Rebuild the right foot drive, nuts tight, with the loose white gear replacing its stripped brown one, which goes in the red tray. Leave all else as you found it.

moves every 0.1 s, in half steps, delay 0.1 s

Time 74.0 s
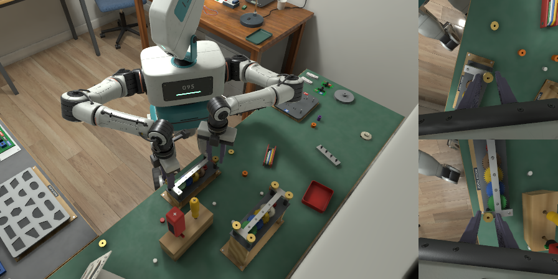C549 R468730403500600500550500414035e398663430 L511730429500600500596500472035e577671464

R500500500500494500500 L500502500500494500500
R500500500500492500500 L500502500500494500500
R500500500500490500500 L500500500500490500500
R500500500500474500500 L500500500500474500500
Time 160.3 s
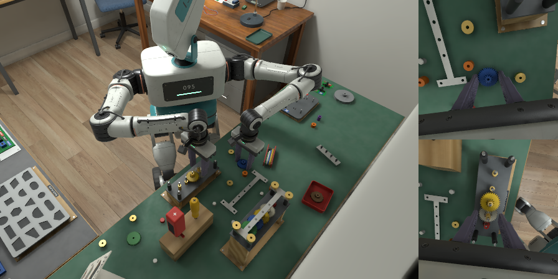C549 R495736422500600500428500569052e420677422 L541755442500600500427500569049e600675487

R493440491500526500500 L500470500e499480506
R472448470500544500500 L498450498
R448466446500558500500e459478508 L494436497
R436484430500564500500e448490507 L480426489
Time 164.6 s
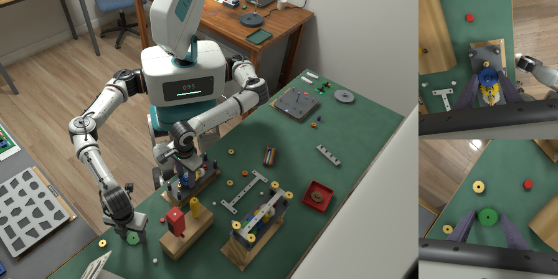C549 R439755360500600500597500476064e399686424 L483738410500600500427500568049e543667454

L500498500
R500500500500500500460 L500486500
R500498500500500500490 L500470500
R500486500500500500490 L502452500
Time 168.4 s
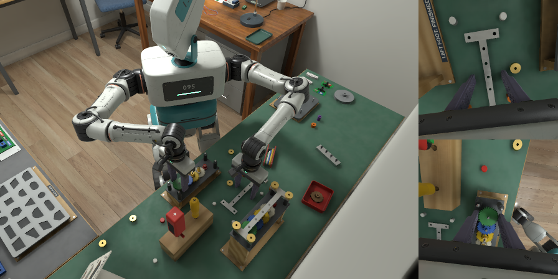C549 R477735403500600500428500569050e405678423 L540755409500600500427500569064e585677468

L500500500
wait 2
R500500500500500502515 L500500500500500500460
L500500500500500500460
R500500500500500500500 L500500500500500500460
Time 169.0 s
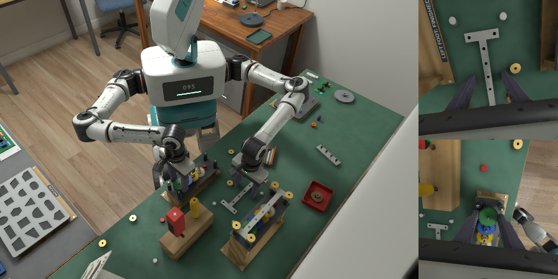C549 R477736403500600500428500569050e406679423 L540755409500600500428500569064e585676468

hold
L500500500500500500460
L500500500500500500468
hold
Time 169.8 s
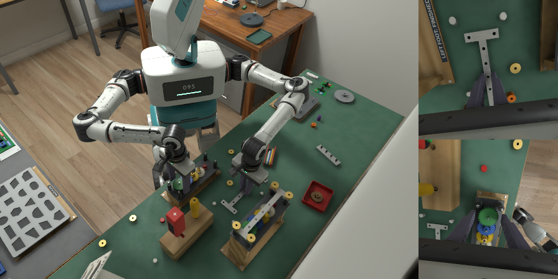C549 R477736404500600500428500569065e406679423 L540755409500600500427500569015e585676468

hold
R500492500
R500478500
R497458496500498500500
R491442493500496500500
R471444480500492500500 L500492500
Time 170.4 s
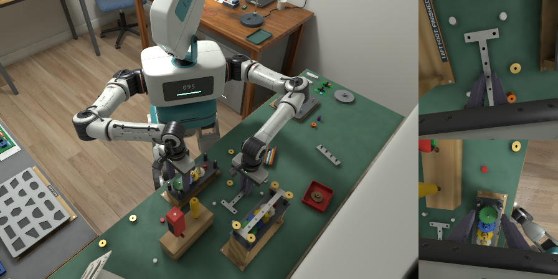C549 R477731403500600500428500569065e406677423 L540755409500600500427500569015e585677468

R444464457500490500500 L500478500
R422488442500490500500e457500510 L500458498
R415506437500490500500e453508510 L500438498
R415516437500488500500e455516510 L498422500
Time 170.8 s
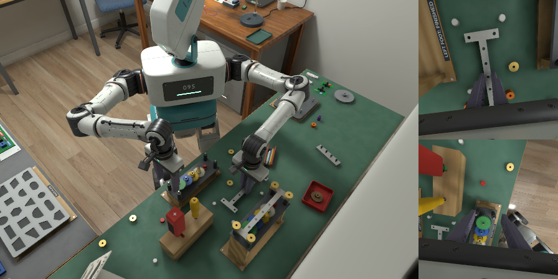C549 R466723395500600500423500564065e400675425 L540750409500600500427500569015e584675469

R415524439500488500500e461518509 L494408501
R415526439498490502500e467516509 L480406503
R417528439498490502500e473516508 L457414508
R419530438498490500500e478516505 L433436511
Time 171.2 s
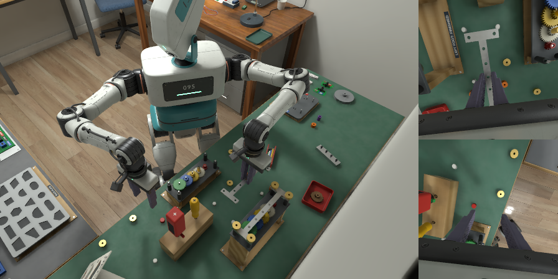C549 R448727381500600501418500557065e391678427 L538732409500600500427500569015e582667470

R417532437498490500500e482518504 L413466514
R419532440500488500500e492514501 L401486515
R426530443500488500500e498512500 L397496516
R433526449498488500500e502512498 L401500515
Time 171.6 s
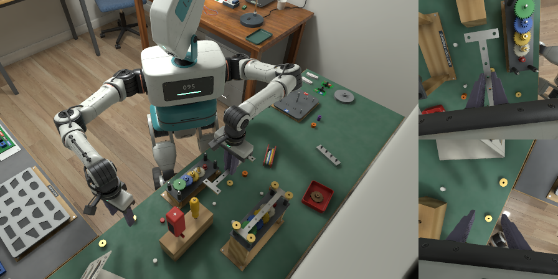C549 R430734368500600501414500551065e388682428 L521723412500600500427500569015e572661466

R441522453498488502500e510510497 L409500512
R453524462498490502500e512506496 L419500511
R464528473498490500500e507510495 L429500512
R475530481498488500500 L441504510
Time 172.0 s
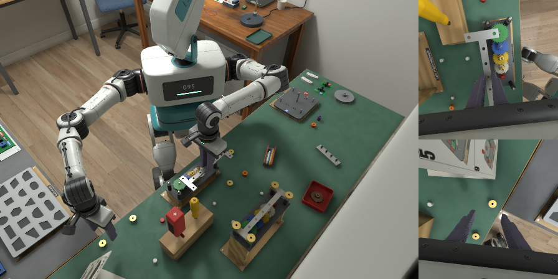C549 R417740358500600501410500543065e390684427 L501723414500600500427500569015e559659461

R488530489498488500500 L452512506
R497522496498492500500 L468518504
L484522502
L494516503
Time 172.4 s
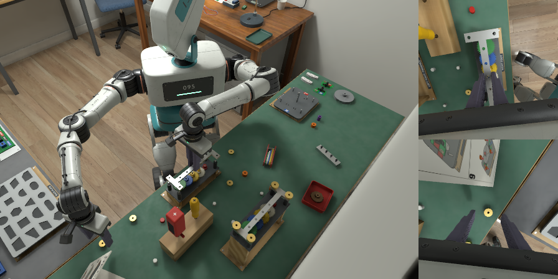C549 R413746355500600500407500536065e390687426 L490725416500600500427500569015e552659459

L498508500
hold
hold
hold
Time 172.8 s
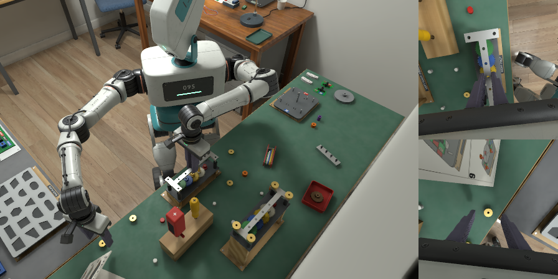C549 R414746355500600500407500536065e390687426 L489727416500600500427500569015e551660458

R500512498 L500506502
R500524498 L500512502
R500532500 L502514500
R500532500 L502514500
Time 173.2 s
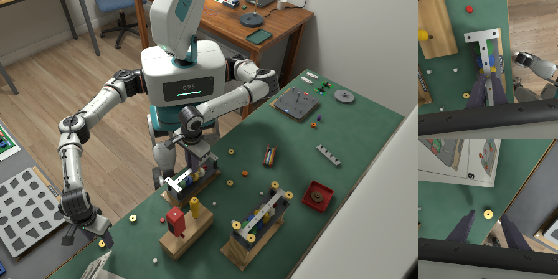C549 R414749355500600500407500536065e390688426 L489729416500600500428500569015e552661458

R500528500 L500514500
R500520500 L500516500
L500514500
R498502500 L500510500
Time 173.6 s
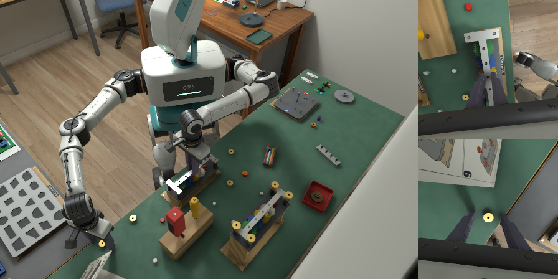C549 R414754355500600500407500536065e389691426 L490733416500600500427500569015e552662458

hold
R500500500
hold
hold
L500502500500500500524
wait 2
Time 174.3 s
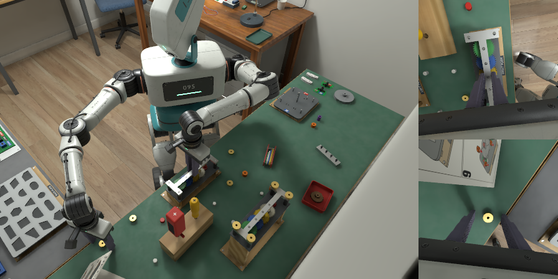C549 R413754355500600500407500536065e389691426 L490733416500600500427500569015e552663457

hold
hold
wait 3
L500490500
L500476500e497482506
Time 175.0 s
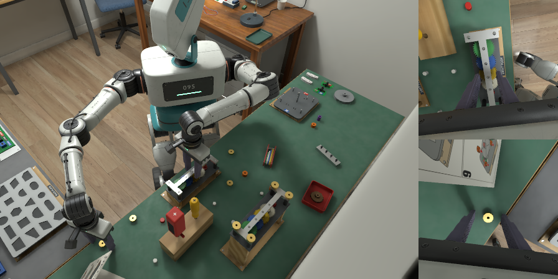C549 R413754355500600500407500536065e389691426 L490733416500600500427500569039e552663457

L507460507500492500500
L519448518500476500500
L537456537500464500500
L558476559500462500500
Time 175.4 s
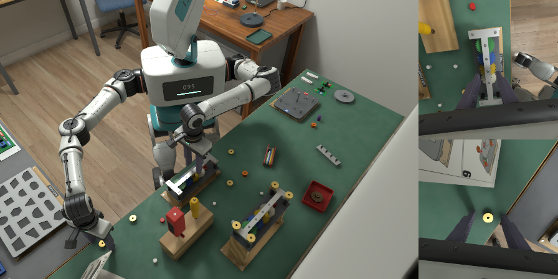C549 R413755355500600500407500536065e389691426 L491726418500600500422500563039e554658460

L572494573500462500500
L577502578502460500500
L577510578502460500500
L577518578502462500500e577492564
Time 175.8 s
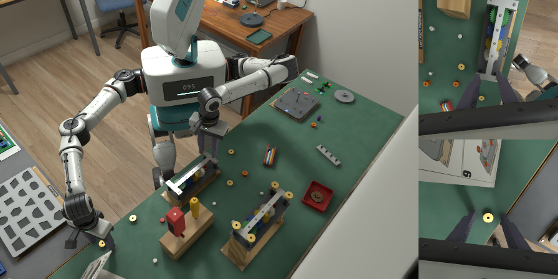C549 R414754355500600500407500536065e389691426 L505723433500600499407500537039e571653471

L572532573502462500500
L563544564502462500500
L554552553502462500500
L544554544502462500500
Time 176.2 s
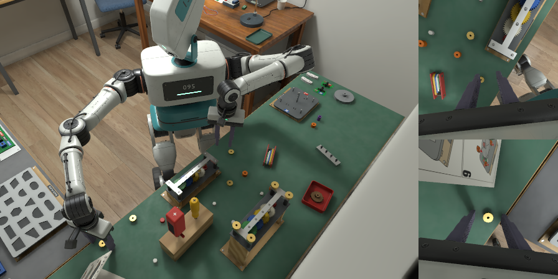C549 R413754355500600500407500536065e389691426 L521729448499600499400500509039e587653484

L533552534502462498500
L523550523502462498500
L514544512502462500500
L507534505500462500500e500500500
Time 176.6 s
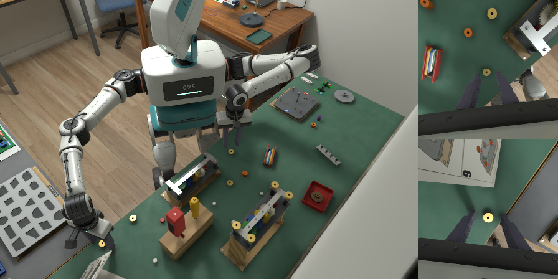C549 R413754355500600500407500536065e389691426 L528741456500600500402500480039e594657489

L503522504500470500500
L500510500500486500500
L500502500
hold
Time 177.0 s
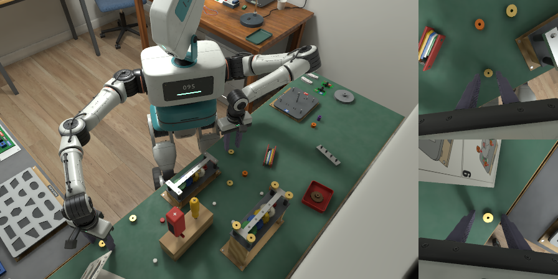C549 R413754355500600500407500536065e389691426 L529746457500600500408500460039e594657489

hold
hold
L500512500
L500524500
L500532500
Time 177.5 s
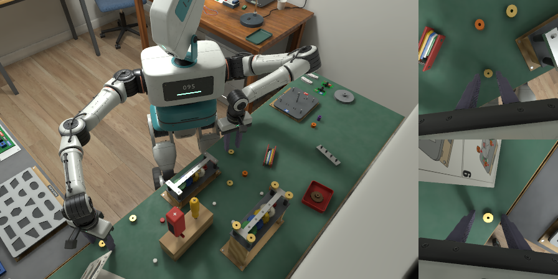C549 R413754355500600500407500536065e389691426 L529747457500600500408500460039e594657489

L500532500
L500528500
L500520500
L500510500
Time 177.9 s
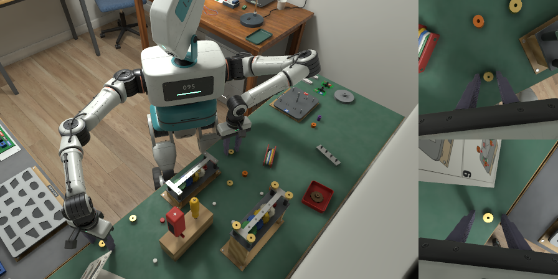C549 R413754355500600500407500536065e389691426 L529753457500600500408500461039e593660486

hold
hold
R500500500500500500460 L500500500500500500460
R500500500500500500460 L500500498
R500500500500500500460
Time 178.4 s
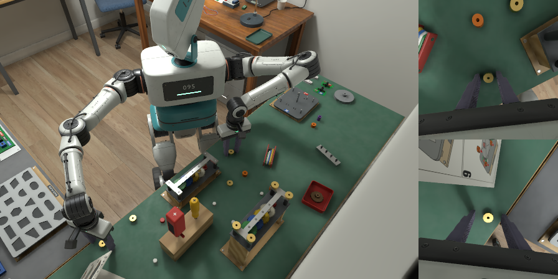C549 R413754355500600500407500536065e389691426 L529755457500600500408500461039e593661486

R500500500500500500460
R500500500500500500460
L500498500
L500486500
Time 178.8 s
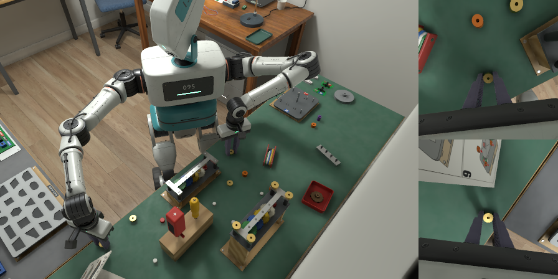C549 R413754355500600500407500536023e389691426 L529755457500600500408500461023e593661485

R500498500 L500470500500496500500
R500486500 L498452500500486500500
R500470500500498500500 L494438497500474500500e491466519
R504450503500490500500 L482426488500460500500e478454513
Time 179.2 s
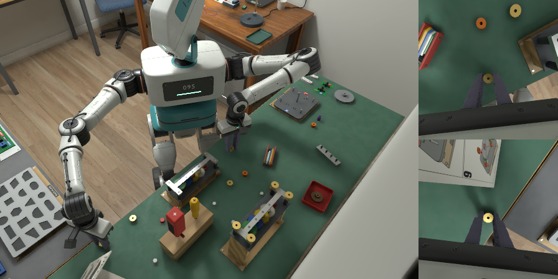C549 R413752355500600500407500536023e389690426 L529747457500600500411500454023e594658488

R511438507500480500500 L467420478500450500500
R533436520500470502500 L454424470500448500500
R557444535502464502500 L445432465500448500500
R575456544502462500500e501478504 L440446462500448500500
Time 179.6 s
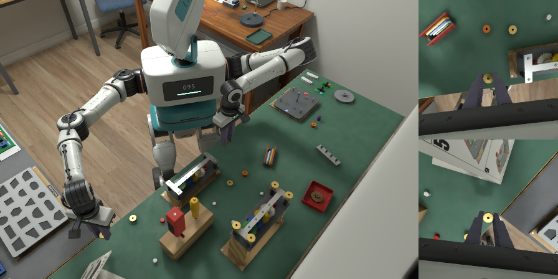C549 R419740358500600499402500519023e390685427 L521730451500600500434500425023e586648488

R583466549502464498500e504480501 L440460460500448500500
R586470551502464500500 L442478461500448502500
R586470551502462500500 L447490465500448502500
R586470551500462500500 L456500470498448500500
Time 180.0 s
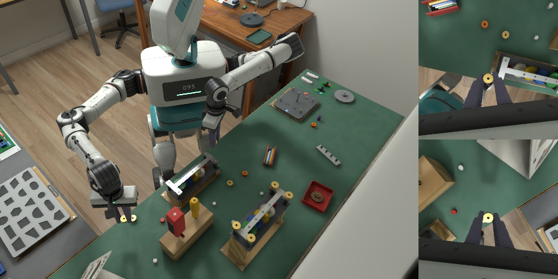C549 R436732369499600500400499491023e391681427 L508723443500600501468501405023e572641483

R583472549500464498500 L462506475498448500500
R583472549502464498500e533482491 L476514485498446500500
R583474549502464500500e537480493 L489518491500450500500
R581478548502462500500e541484492 L498512498500470502500
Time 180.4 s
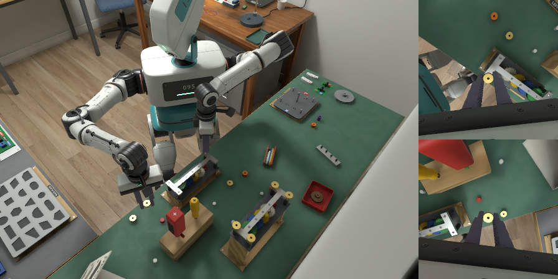C549 R454726380500600500407500464023e397678425 L501725438501600500507500400023e561638479

R575482544500462500500 L500504500
R566488540500464500500
R557494535500464500500 L500500500
R548502530502464498500
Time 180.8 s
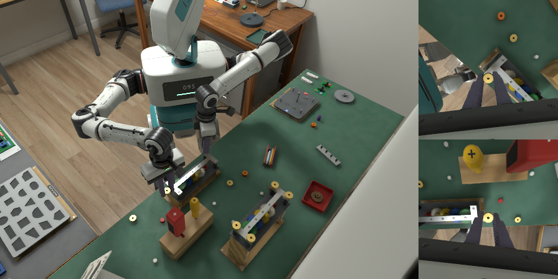C549 R470722389499600500421499439023e406675424 L501726438500600500516500401023e560637480

R539506523502462498500
R526514515500462500500
R513518508500466500500
R504514503500480498500
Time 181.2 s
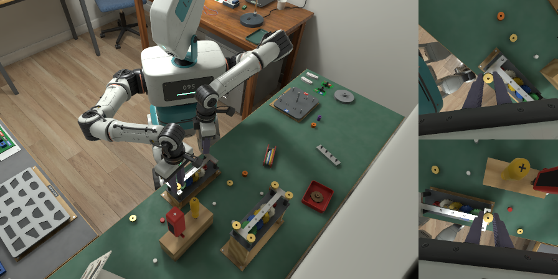C549 R477725394499600500441500419023e411676423 L501726438500600500516500401023e560637480

hold
R500500500500500500500
hold
R500500500 L500502500500496500500
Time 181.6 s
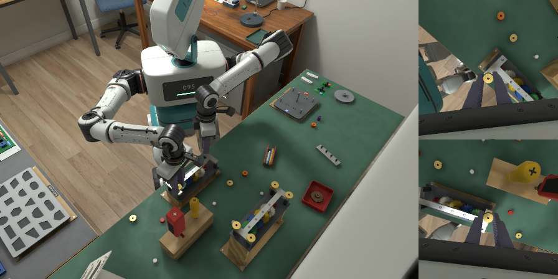C549 R478726394500600500446500416023e411678422 L501726438500600500515500401023e560637480

R500508498e500496500 L500508500500482500500
R500516498 L500516500500468500500
R500516500 L500516500500476500500
R500512500 L500512500
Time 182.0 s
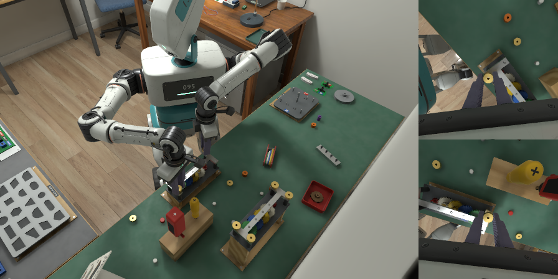C549 R478728394500600500446500416023e410678422 L501728438500600500530500405023e559636480

R500508500 L500508500
R500506500 L500506500
R500504500 L500504500
R500502500500504500500 L500504500500504500500
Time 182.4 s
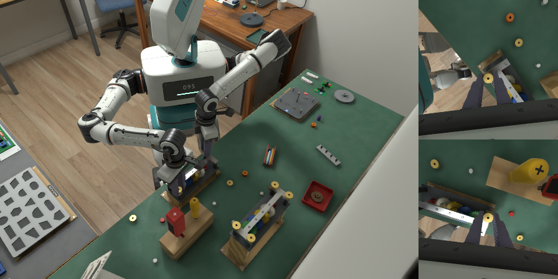C549 R478730394500600500446500416023e410679422 L501730438500600500531500405023e559637479

R500502500500526500500 L500502500500526500500
R500502500500554500500 L500502500500554500500
R500502500500584500500e498492502 L500502500500584500500
R500502500500604500500 L500502500500604500500
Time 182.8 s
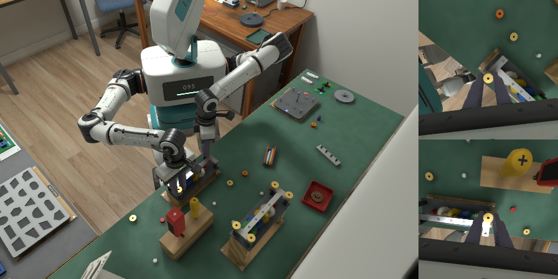C549 R478730394500600500424500435023e410679422 L501730438500600500504500400023e560638478

R500502500500612500500 L500502500500612500500e521532479
R500502500500614500500 L500502500500614500500
R500502500500614500500e500490502 L500502500500614500500
R500502500500614500500 L498502500500614500500
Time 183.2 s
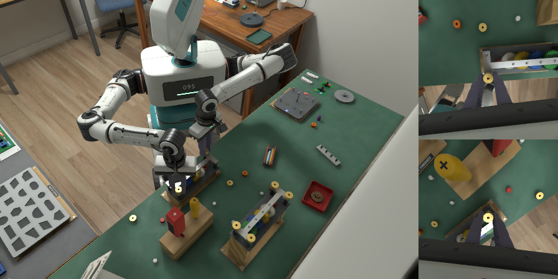C549 R478730394500600500401500512023e410677423 L501730438500600500429500430023e565645473

R500502500500614500500 L498502500500614500500
R500502500500614500500e500490502 L498502500500614500500
R500502500500614500500 L498502500500614500500
R500502500500614500500 L498502500500614500500e510530487
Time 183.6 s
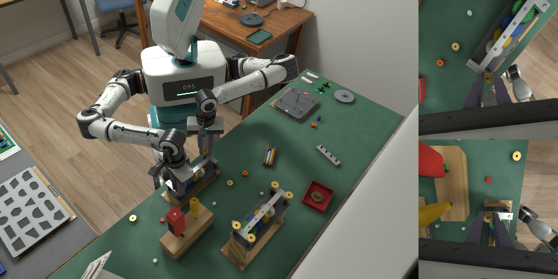C549 R478730394500600500444500583023e409675423 L501730438501600499400501508023e569653469

R500502500500614500500e499486504 L498502500502614500500
R500502500500614500500 L500502500502614500500
R500502500500614500500 L500502500500614500500
R500502500500614500500e499488504 L500502500500614500500
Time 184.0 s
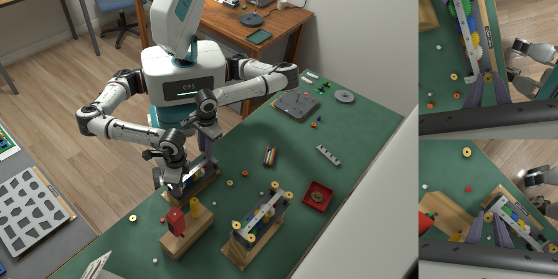C549 R478730394500600500526500597023e409673424 L501730438500600500440500580023e570660466

R500502500500614500500 L500502500500614500500
R500502500500614500500 L500502500500614500500e503524492
R500502500500614500500 L500502500500614500500
R500502500500614500500e503486504 L500502502500614500500
